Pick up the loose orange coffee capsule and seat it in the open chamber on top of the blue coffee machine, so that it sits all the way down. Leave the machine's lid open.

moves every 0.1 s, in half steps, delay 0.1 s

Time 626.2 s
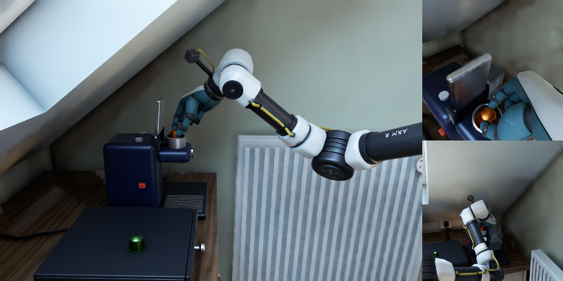C516 R477550449455587480460500592011t515529624i515564625m507545562r490543556l478542551e573558427

hold
hold
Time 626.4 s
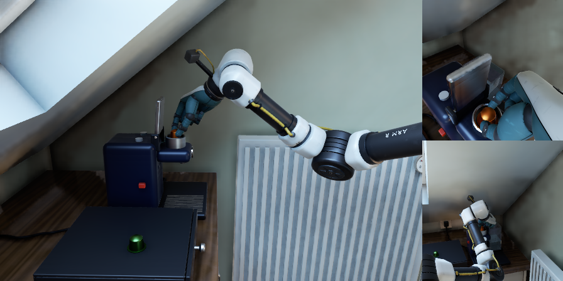C516 R477550449454587480460500592011t515529624i515564625m507545562r490543556l478542551e573558427

Rt500505499i501495499
Rt500501500i500499500
Rt500498500i500502500
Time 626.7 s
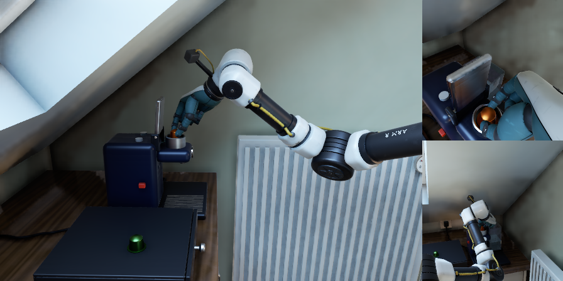C516 R477550449455587480460500592011t515528624i515564625m507545562r490543556l478542551e573558427

Rt500497500i500503500
hold
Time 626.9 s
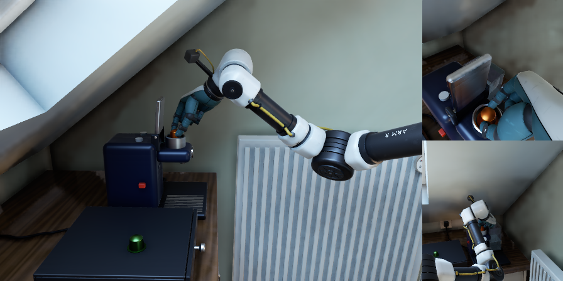C516 R477550449455587480460500592013t515527624i515565626m507545562r490543556l478542551e573558427

Rt500499500i500502500m500500501
R503488497t500489500i500511500m500499505r500500503l501498503
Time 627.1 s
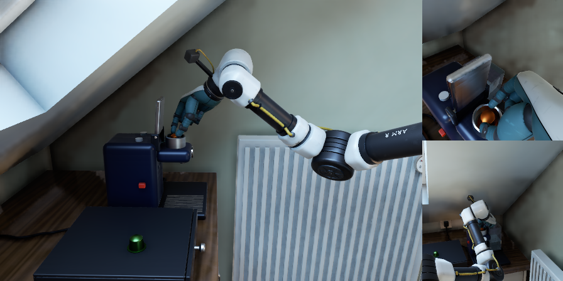C516 R477550449455587480460500592015t515525624i515567626m507545562r490543556l478542551e573558427

R504472495t500488500i500513500m500498507r500498506l500498505
R509454486500502500500m500498508r500496505l500499504
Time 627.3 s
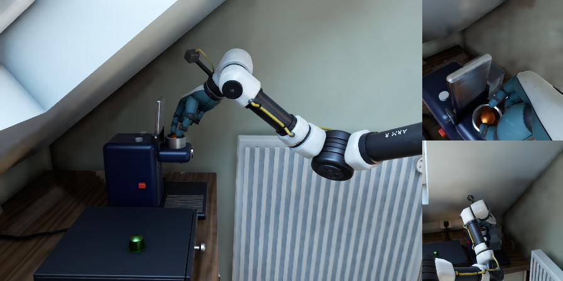C516 R477550449455587480460500592019t515523624i515570626m507544564r490543557l479541552e573558427

R516446470500506500500m500500506r500498505l500500502
R528450454500508500500m500501504r500498503l500500502
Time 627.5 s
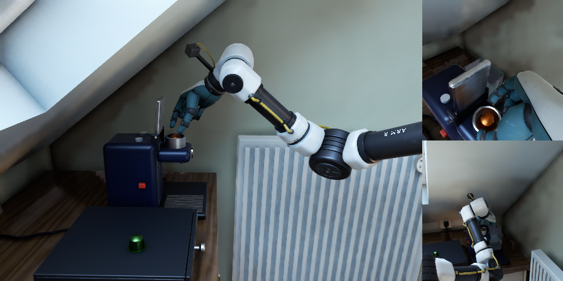C516 R477546448454587480460500592031t515515624i515579626m507543569r490541561l478540555e571557426

R533464444500512500500r500500502
R535476446500512500500m500500502r500500502l500500502
